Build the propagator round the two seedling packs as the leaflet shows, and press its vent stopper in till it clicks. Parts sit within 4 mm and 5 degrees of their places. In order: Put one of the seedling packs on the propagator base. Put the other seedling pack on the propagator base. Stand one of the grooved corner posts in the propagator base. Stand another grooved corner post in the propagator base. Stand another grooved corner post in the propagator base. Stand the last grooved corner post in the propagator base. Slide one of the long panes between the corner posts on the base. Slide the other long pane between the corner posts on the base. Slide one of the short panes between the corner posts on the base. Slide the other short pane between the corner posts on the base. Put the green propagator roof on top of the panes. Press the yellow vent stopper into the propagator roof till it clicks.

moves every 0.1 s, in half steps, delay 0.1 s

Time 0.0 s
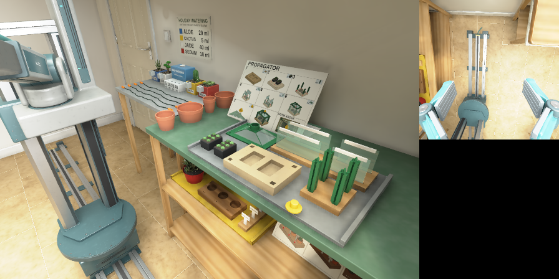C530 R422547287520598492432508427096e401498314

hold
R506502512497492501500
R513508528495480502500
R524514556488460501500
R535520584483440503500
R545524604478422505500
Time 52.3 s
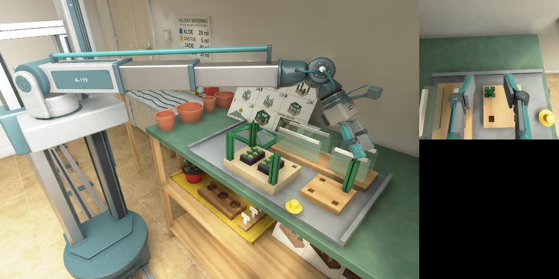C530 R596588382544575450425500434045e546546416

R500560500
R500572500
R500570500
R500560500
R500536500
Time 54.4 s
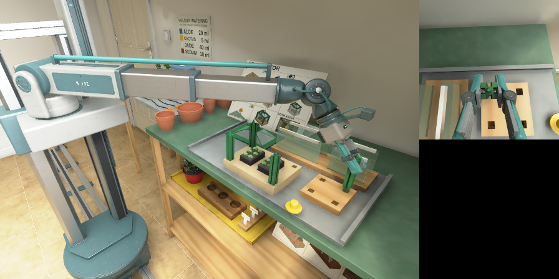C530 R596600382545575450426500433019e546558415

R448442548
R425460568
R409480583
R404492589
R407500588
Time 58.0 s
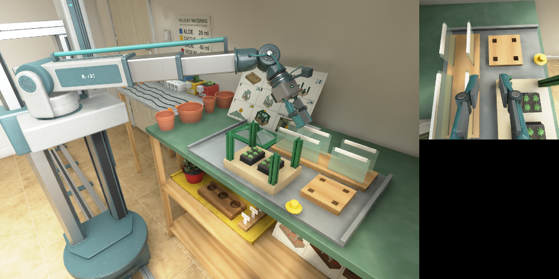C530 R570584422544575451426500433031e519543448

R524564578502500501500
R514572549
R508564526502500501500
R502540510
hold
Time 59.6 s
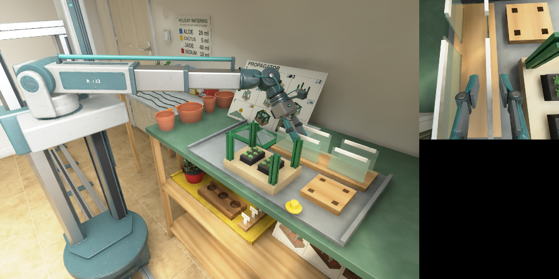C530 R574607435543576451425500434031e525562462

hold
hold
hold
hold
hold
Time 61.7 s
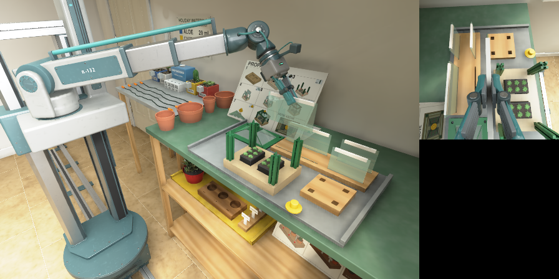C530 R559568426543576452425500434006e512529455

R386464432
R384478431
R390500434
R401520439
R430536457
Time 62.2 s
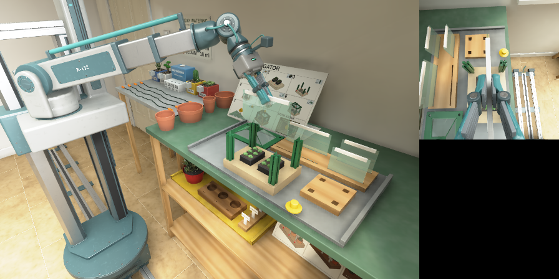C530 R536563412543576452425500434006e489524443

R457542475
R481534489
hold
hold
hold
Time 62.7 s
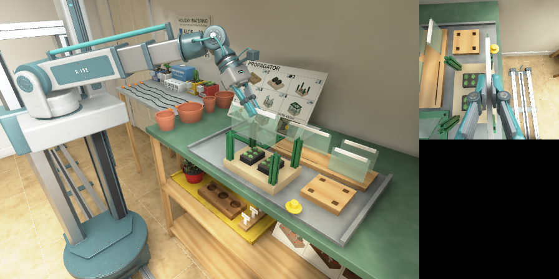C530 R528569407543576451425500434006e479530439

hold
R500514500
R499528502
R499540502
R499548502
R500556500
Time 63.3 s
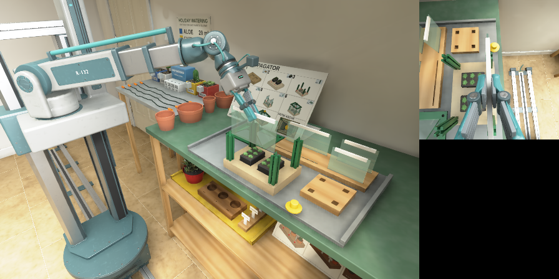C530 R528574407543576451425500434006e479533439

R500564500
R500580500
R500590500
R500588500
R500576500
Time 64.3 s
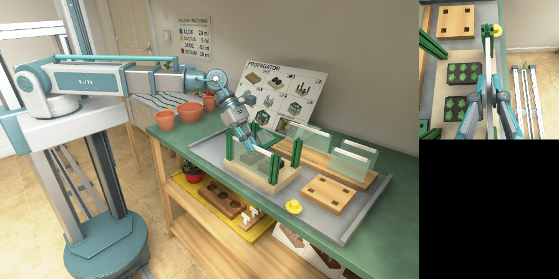C530 R528599407543576451425500434006e479555439

hold
hold
R500502500500500500519
hold
hold
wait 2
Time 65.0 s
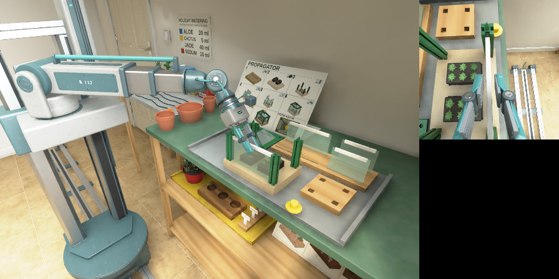C530 R528600407543576451425500434023e479556439

hold
R500490500
R500474500
R510454507
R529438518
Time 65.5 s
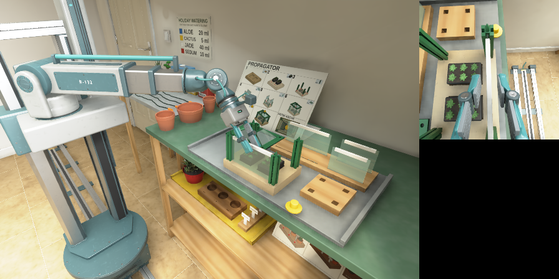C530 R528598407543576451425500434025e479554439

R558440537500500500503
R583458553
R599476566
R608490572
R609496573
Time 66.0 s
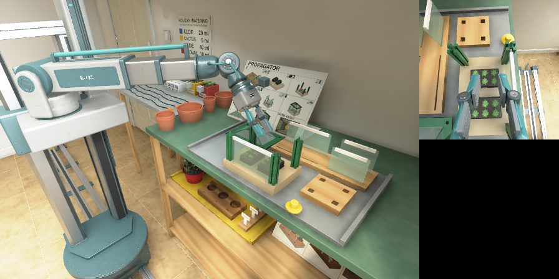C530 R540588415543576451425500434028e491546445

R611498573498500499500
R611500573499500497503
R610500575
R608502574
R610506575
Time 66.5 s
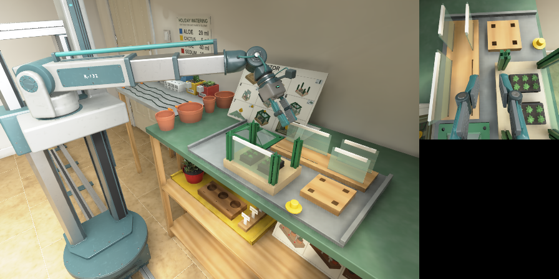C530 R563588430544575451425500434031e513546458

R606518571
R598532565
R576544550
R551548533
R525540517
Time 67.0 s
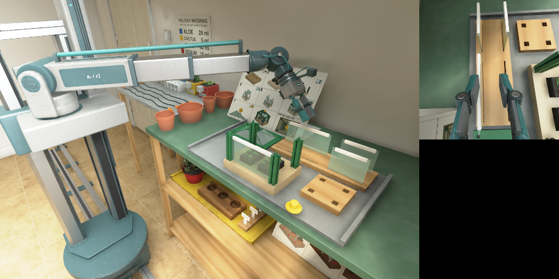C530 R584592444544575451425500434031e534549470

R510526507
hold
hold
hold
R498518499
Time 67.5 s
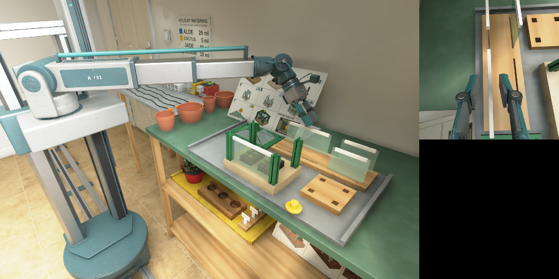C530 R587597446544575451425500434031e538554472

R498538499
R500552500
R501552498
R500538500
R500520500
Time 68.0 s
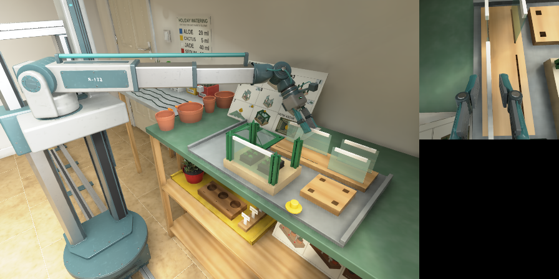C530 R587605446544575451425500434031e537560472

hold
R500502500500500500469
hold
hold
hold
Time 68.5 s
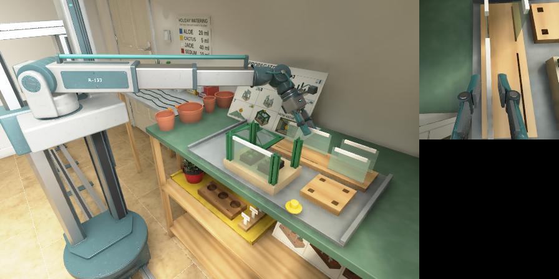C530 R587607446544575451425500434022e537563472

hold
hold
hold
hold
hold
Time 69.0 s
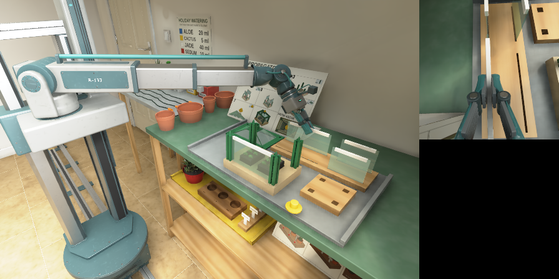C530 R587607446544575451425500434006e537563472

hold
R500480500
R500458500
R496426498
R491402496
R475386488
R458380477
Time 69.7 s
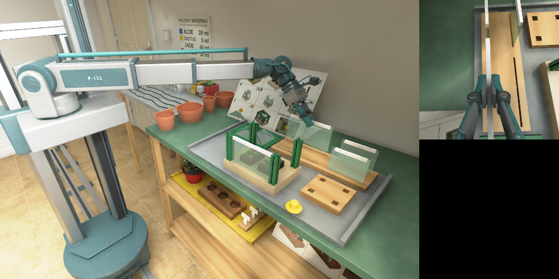C530 R587597446544575451425500434006e537554472

R434390466
R417404456
R401424448
R392440443
R388456442
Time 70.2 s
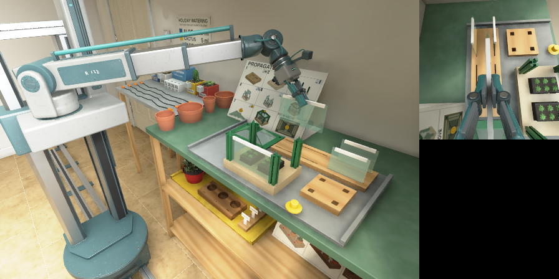C530 R574575439544575451425501434006e524535466

R392466443
R412482453
R433494463
R461500479
hold
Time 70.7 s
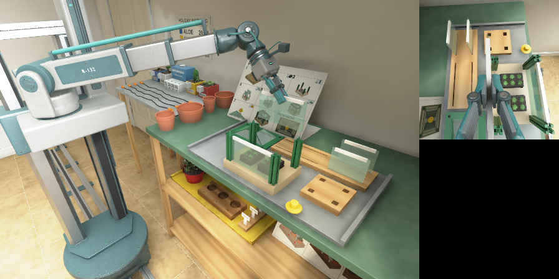C530 R553569428544575451425501434006e503530456

hold
hold
hold
R500514500
R500528500
R500540500
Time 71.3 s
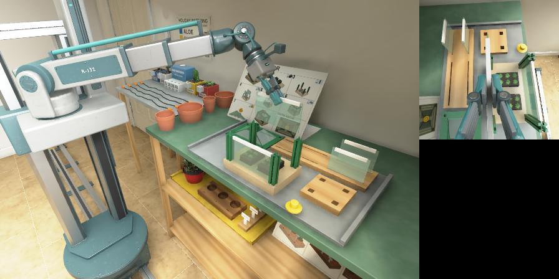C530 R551569427544575451425500434006e501530456

R500546500
R498556499
R498566499
R500580500
R500592500
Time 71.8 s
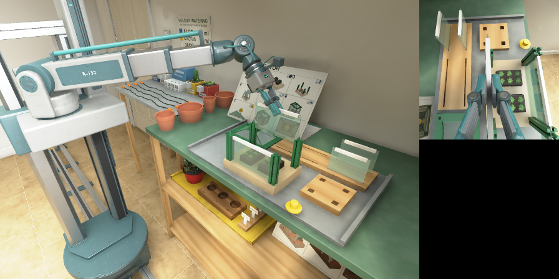C530 R551580427544575451425500434006e501539455

R500588500
R499574502
R497556501
R499542502
R500526500
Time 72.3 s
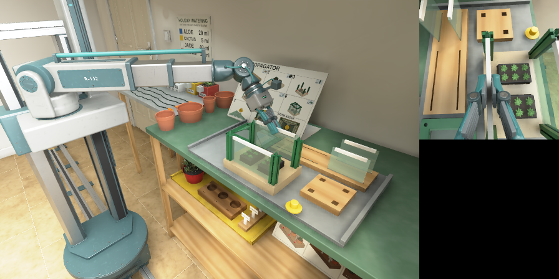C530 R551596427544575451425500434006e501553456

hold
hold
hold
R500502500500500500519
hold
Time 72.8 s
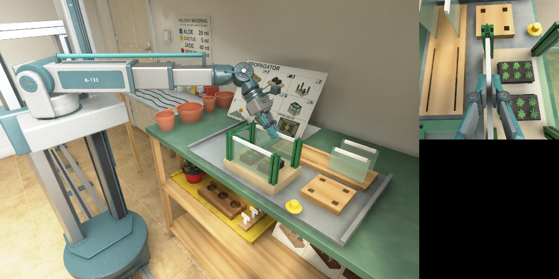C530 R551599427544575451425500434006e501556455

hold
hold
hold
hold
R500490500
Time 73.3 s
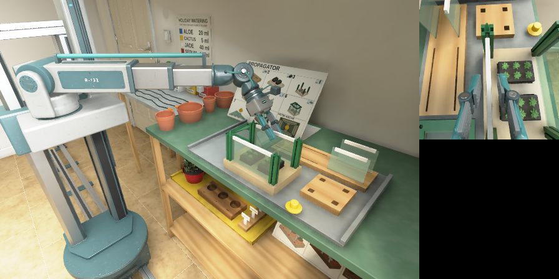C530 R551599427544575451425500434025e501556455

R500470500
R506450496505510494500
R520434490518530482500
R538436481532552466500
R555450473541568457500
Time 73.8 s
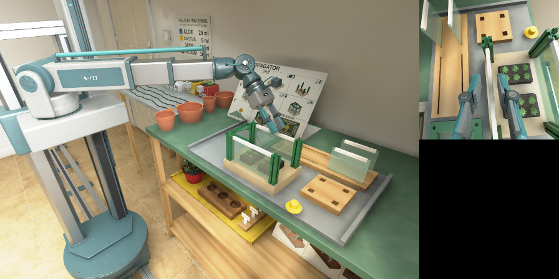C530 R553591426544575451420508441025e502550455

R567466468546576451503
R571478468547580449500
R571486468548582447500
R567492468548582447500
R567494468548582447500
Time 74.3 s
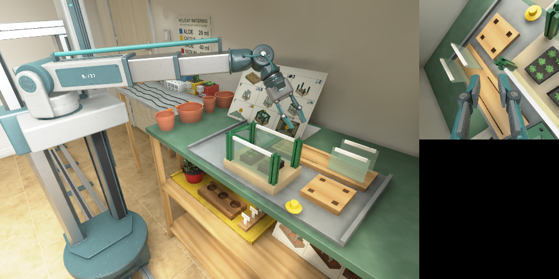C530 R566585420543576451413549499028e515543449

R564496469547582449500
R563498470547582449500
R563500470547582449500
R563502470548582447503
R564504469548584447500
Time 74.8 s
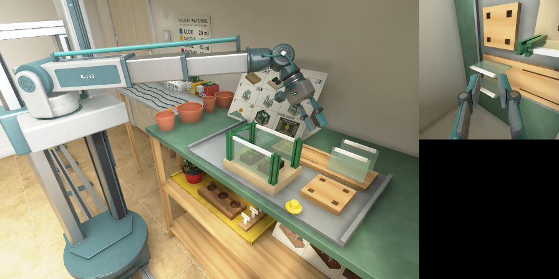C530 R579585414543576452454564561028e529542444

R564506469548584447500
R564510469548584450500
R566514469548582450500
R566520469547582449500
R564530469546582451500
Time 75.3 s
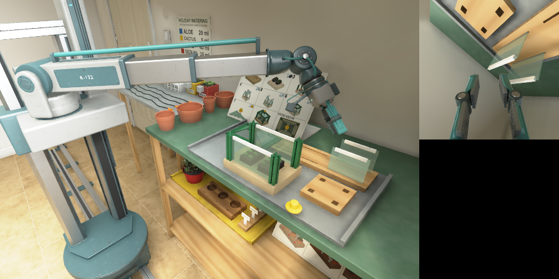C530 R593586407542577453521542588031e543543437

R559542470543580452500
R546550478538570458500
R531550486532556466500
R516538494522538477500
R506522496
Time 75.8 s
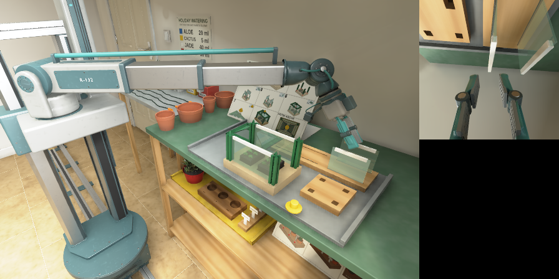C530 R603595402542578453571505571031e554550432

hold
R500502500501502498500
hold
hold
R500520500
R500540500
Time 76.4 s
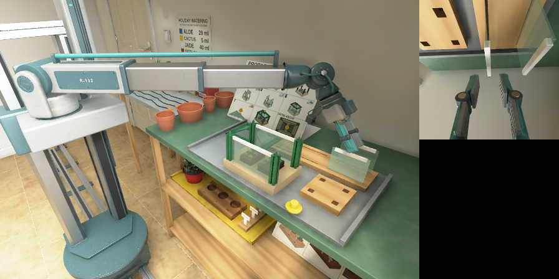C530 R603597402542578453575500566031e555553432

R500554500
R500552500
R500538500
hold
hold
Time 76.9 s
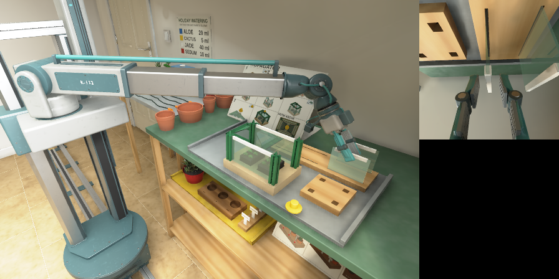C530 R603606402542578453575500566031e555561432

R499500502500500500469
R499500502
hold
R500500500
hold
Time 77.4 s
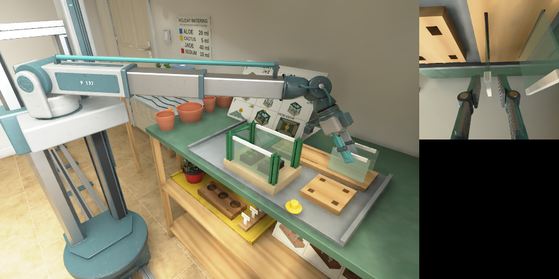C530 R603607402542578453575500567022e555561432

hold
hold
hold
hold
hold
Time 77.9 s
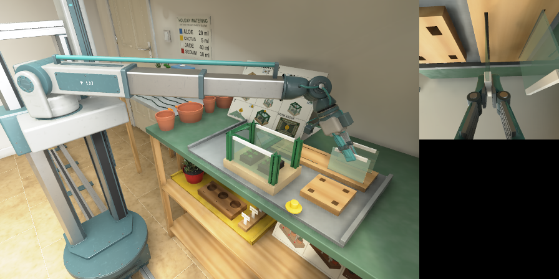C530 R603607402542578453575500567006e555561432

R500480500
R500458500500498500500
R497436501500488500500
R496424500500476500500
R489422499500464500500
R485422499501456498500
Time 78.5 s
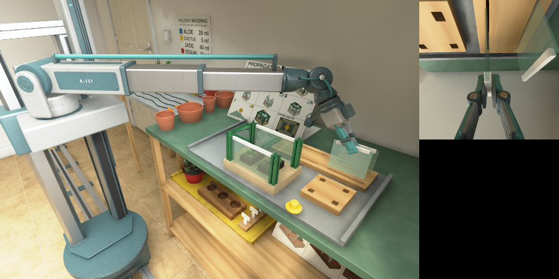C530 R603598402544578455571500571006e553554431

R476430499501452498500
R470436499501452498500
R462444500500452500500
R458450500500452500500
R453454500500450500500
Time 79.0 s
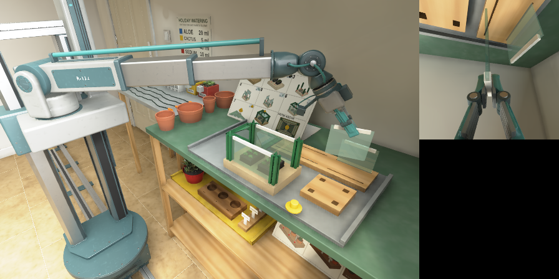C530 R598584402556578472544500590006e541541422

R451462501500450500500
R447466499500450500500
R447470499500450500500
R444474497500450500500
R443478499500450500500
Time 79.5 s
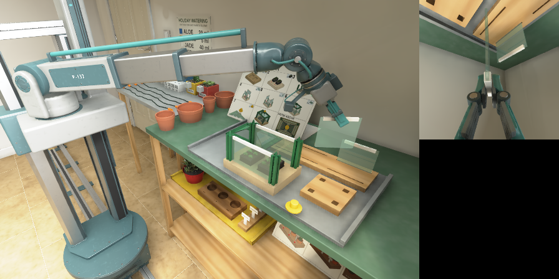C530 R588576402562578493511500599006e528534412

R441480498501450498500
R438480499501450498500
R436482498500450500500
R434484499500450500500
R432484498500450500500
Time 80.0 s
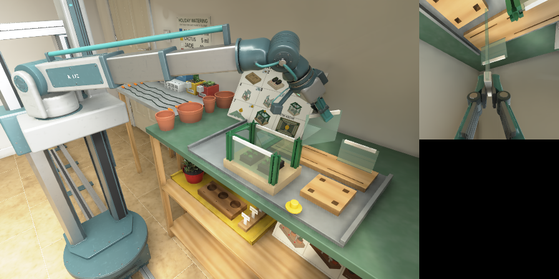C530 R575572402561578516475500597006e517530401

R430486497500450500500
R428486497500452500500
R430490497500454500500
R439496497500462500500
R453502497500472500500
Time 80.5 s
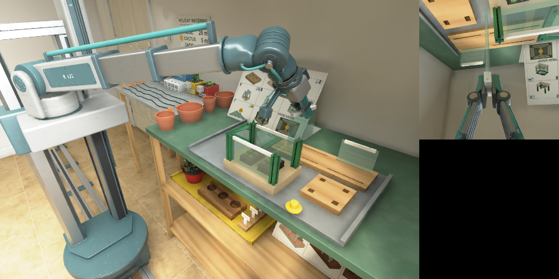C530 R561569401552578535443500582006e508528391

R471504500502484501500
hold
hold
R498500499500498500500
hold
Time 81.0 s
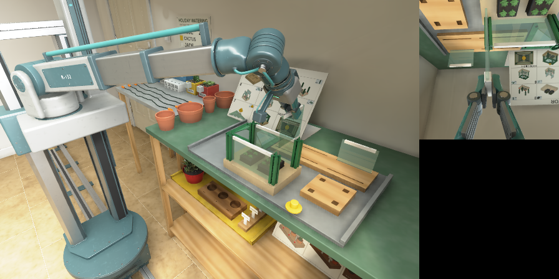C530 R555569401547577542433500575006e505529387

hold
hold
R500514500
R500528500
R502542501
R502548501
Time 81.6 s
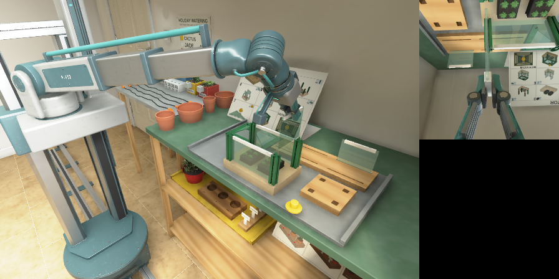C530 R554571401547577542433500574006e505530387

R500556500
R500564500
R498580499
R500592500
R500588500
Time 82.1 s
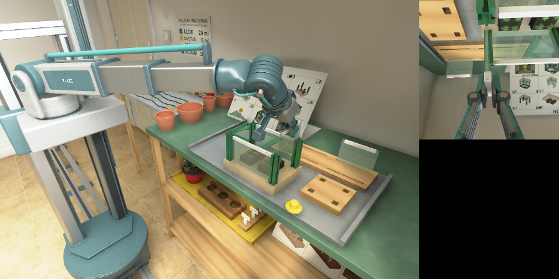C530 R555583401547577543433500574006e505541387

R500576500
R498558499
R498542499
R500526500
hold
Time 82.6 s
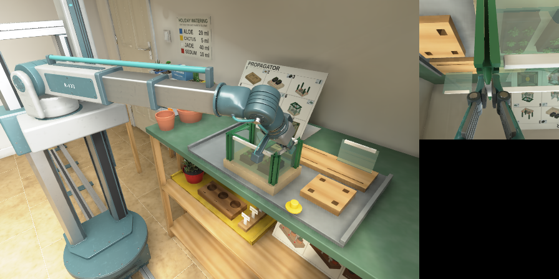C530 R555598401547577543433500574006e505554387

hold
hold
R500502500500500500519
hold
hold
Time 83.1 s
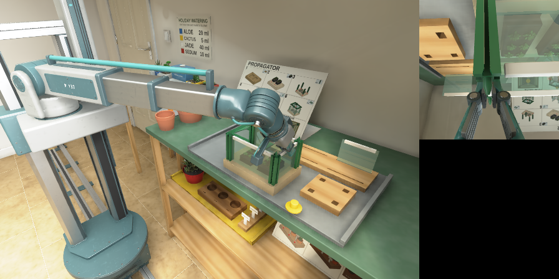C530 R555600401547578542433500574008e505555387

hold
hold
hold
R500488500
R500468500
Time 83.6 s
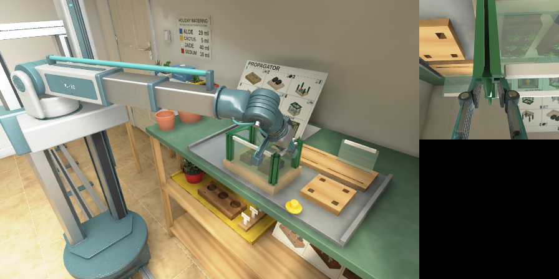C530 R555600401547578542433500574025e505555387

R506448501498508504500
R521432503498520508500
R540434508497532512500
R558446513496540513500
R570466516496544513503
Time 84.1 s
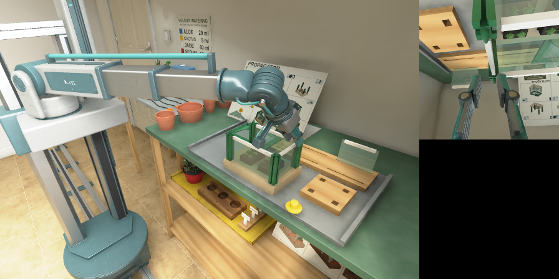C530 R559588402548580536442498582025e507545390

R576480517496548513500
R576490517495548511500
R574496516496550509500
R573498515495550506500
R571498514495550506500
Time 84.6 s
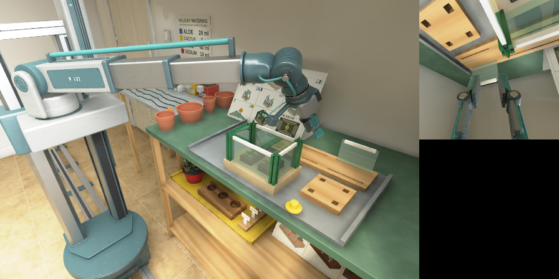C530 R574585405549585516473497596028e521539402

R569498513496550505500
R568500515496550503500
R568500515496550500503
R568500515494550499500
R569500513495550497500
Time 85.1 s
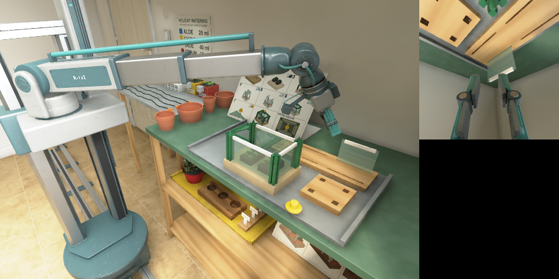C530 R588585408549587496509500600031e535537414

R568500515495550496500
R569502513495550493500
R570504516495548493500
R573510515494548490500
R572518517494548490500
